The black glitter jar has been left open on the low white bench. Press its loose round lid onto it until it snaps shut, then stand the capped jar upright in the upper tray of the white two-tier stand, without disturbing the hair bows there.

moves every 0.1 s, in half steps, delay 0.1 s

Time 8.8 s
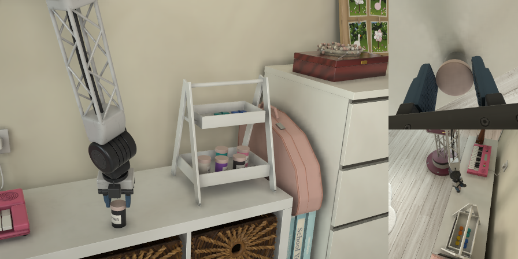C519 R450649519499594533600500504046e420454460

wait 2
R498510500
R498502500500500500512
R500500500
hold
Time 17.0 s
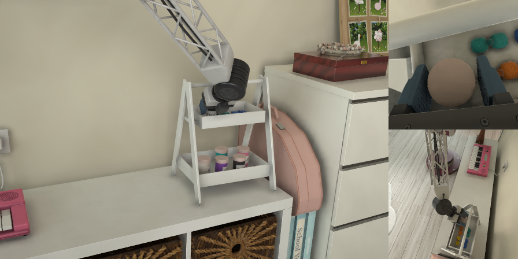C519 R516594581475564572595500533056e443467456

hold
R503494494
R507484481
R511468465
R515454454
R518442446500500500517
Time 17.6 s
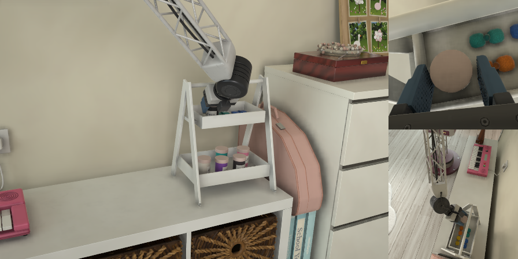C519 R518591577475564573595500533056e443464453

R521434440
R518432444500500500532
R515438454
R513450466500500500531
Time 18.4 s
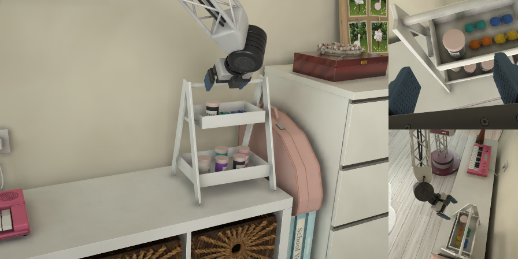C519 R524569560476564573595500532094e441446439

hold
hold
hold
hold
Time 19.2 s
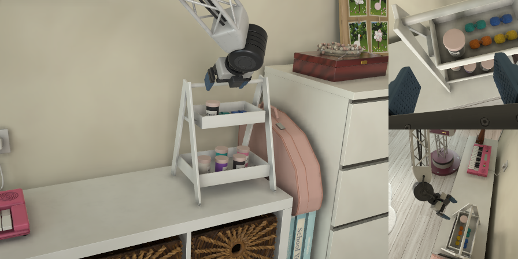C519 R524569560475564573595500532094e441446439

done
